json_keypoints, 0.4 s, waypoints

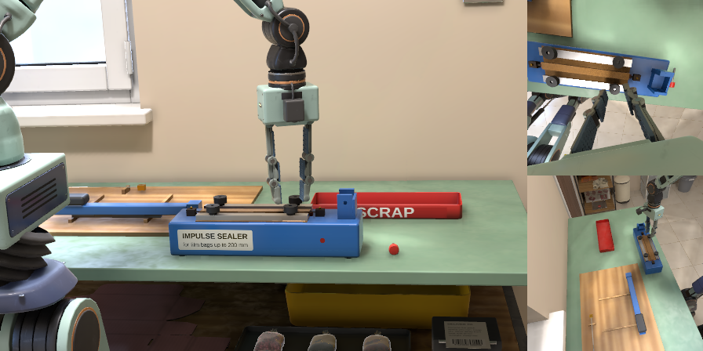R 355 -402 122, 1 1 -100, 37 -93 -1, 36. Base. Camera -1110 -613 504, 96 17 -23, 16 -99 -5
{"arm": {"points": [353.8, -403.4, 241.5, 344.4, -375.9, 121.7, 365.2, -428.2, 121.3]}, "base": [0.0, 0.0, 0.000]}

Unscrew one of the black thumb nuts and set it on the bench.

{"arm": {"points": [355.5, -401.9, 220.5, 345.3, -374.3, 100.8, 365.6, -426.8, 100.2]}, "base": [0.0, -0.1, 0.000]}
